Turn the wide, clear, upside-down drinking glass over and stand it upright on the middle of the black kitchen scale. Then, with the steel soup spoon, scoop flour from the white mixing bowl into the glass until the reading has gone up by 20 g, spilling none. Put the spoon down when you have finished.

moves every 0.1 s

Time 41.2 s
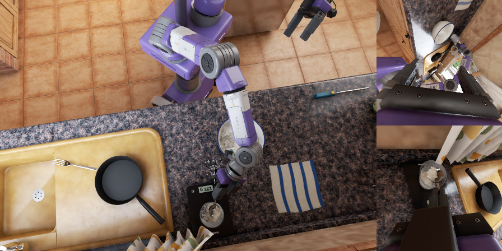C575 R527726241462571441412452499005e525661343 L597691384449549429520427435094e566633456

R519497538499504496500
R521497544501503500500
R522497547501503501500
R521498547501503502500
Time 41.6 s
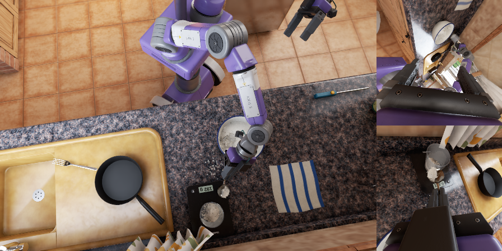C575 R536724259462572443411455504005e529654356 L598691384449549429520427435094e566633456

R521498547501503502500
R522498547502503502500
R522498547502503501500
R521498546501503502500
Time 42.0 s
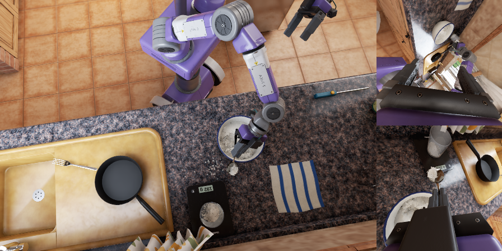C575 R546723282457572446412453507005e533650369 L598691384449549429520427435094e566633456

R521497545501503503500
R520498543502502504500
R517499536504499509500
R512501527506496515500
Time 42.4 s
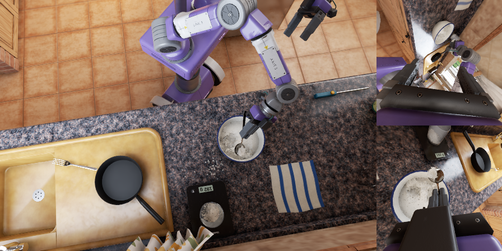C575 R554723299450570449417444505005e537650379 L597691384449549429520427435094e566633456

R508502517509493522500
R504503510511491526500
R502503507511490529500
R502502506511489530500
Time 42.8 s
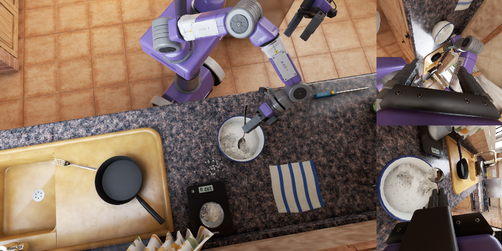C575 R556724304432554451446417484005e545659379 L598691384449549429520427435094e566633456

R503503506512489530500
R503503505512490530500
R503503505512489530500
R503503506512489530500
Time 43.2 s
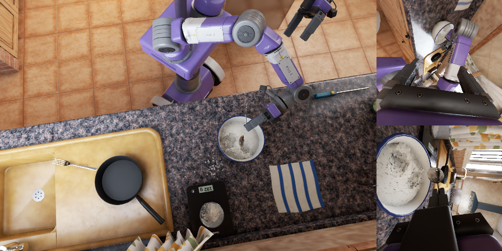C575 R557725306421530446490408462005e551671379 L598691384449549429520427435094e566633456

R504502506511489530500
R504503505510490527500
R503502503507494517500
hold
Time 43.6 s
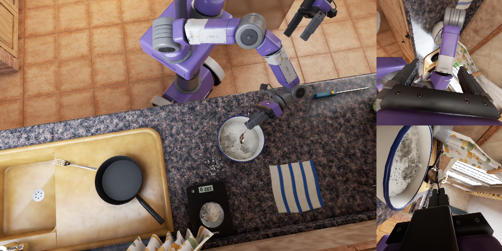C575 R559726308421512440524416452005e555679381 L598691384449549429520427435094e566633456

hold
hold
hold
R500500500500499500500
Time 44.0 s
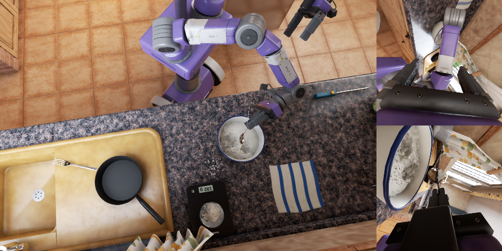C575 R559726308421512440524416452005e555679381 L598691384449549429520427435094e566633456

hold
hold
R497502507494506493500
R494505517485513484500
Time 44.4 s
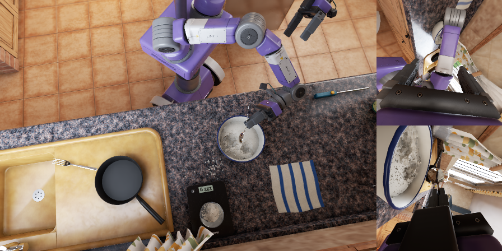C575 R558726309420513441519413454005e555678382 L598691384449549429520427435094e566633456

R492506523480517479500
R492505524480518477500
R492505524480519476500
R492505523479519476500
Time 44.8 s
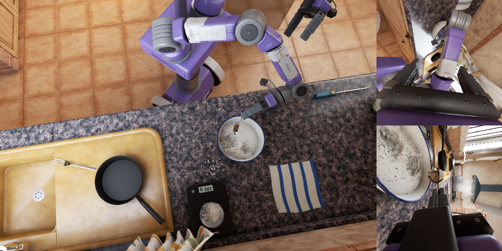C575 R555729319413526458480404482005e554676384 L598691384449549429520427435094e566633456

R493505522479519477500e496487512
R494504521480518477500
R494504520480518477500
R493503520479519477500
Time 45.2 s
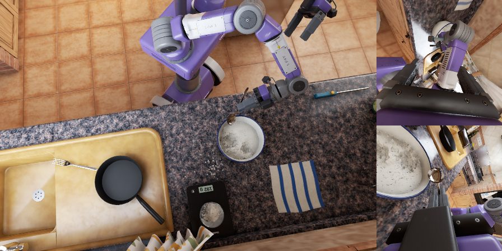C575 R552731328416545471448417521005e552669389 L598691384449549429520427435094e566633456

R494503518479519479500
R495503517480520482500
R496505514480522485500
R497506512480524488500
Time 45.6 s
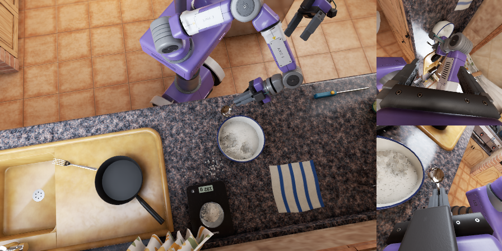C575 R550733336423561480443449564005e549663396 L598691384449549429520427435094e566633456

R499508510481526492500
R500509509482528495500
R501511508483529497500
R502511507484530498500
